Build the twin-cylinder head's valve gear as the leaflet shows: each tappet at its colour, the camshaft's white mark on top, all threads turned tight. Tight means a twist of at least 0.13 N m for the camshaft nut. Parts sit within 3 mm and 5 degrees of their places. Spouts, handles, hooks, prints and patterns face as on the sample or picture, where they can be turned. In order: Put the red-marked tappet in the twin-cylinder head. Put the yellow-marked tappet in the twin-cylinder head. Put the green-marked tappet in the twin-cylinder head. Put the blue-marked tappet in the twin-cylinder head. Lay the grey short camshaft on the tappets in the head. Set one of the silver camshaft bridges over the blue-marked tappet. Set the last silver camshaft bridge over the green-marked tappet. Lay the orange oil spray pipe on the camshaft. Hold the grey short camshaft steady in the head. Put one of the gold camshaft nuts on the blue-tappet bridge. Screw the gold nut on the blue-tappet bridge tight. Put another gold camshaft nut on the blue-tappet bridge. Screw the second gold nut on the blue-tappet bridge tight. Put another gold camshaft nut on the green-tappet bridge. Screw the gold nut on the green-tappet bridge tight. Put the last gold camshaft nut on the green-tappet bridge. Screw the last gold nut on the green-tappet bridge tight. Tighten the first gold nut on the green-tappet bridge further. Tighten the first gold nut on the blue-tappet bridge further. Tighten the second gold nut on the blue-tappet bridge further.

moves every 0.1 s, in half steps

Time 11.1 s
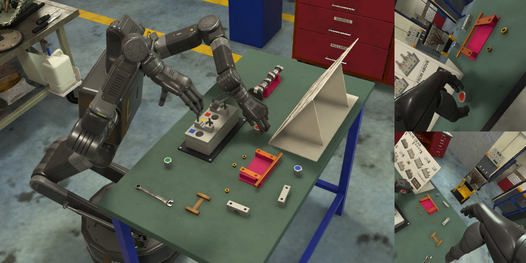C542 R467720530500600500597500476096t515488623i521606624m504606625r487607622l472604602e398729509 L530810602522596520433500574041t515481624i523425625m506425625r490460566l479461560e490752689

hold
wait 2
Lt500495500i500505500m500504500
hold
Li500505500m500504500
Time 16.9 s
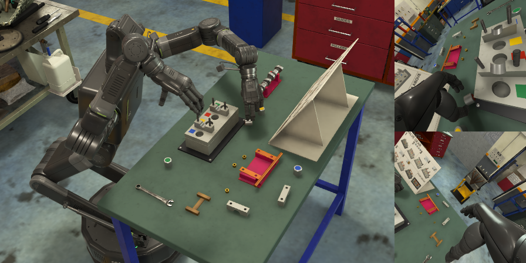C542 R467720530500600500597500476096t515488623i521606624m504606625r487607622l472604602e398729509 L522802614503600505490495599039t515481624i523426625m507426625r490460566l479461560e490764706

L498502502
hold
hold
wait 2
L498500502
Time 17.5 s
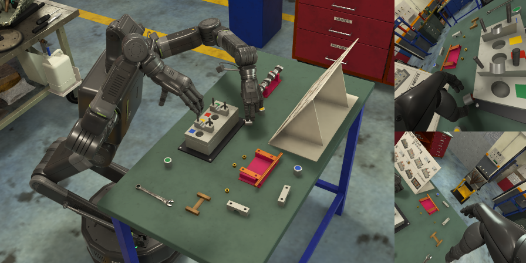C542 R467720530500600500597500476096t515488623i521606624m504606625r487607622l472604602e398729509 L522803614503600505490495599039t515481624i523426625m507426625r490460566l479461560e490764706

L498502502500502496500
L498504502501504492500
L496506502501506486500
L494510501500506482500
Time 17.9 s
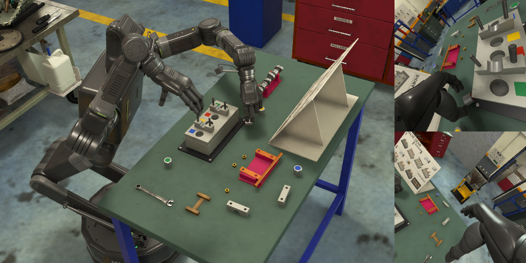C542 R467720530500600500597500476096t515488623i521606624m504606625r487607622l472604602e398729509 L522804614509599506492495600039t515481624i523426625m507426625r490460566l479461560e490764706

L492512501500508480500e495494516
L494512501500508480500e497498510
L494510501502508480500e497500510
L494510501501506484500e497502508
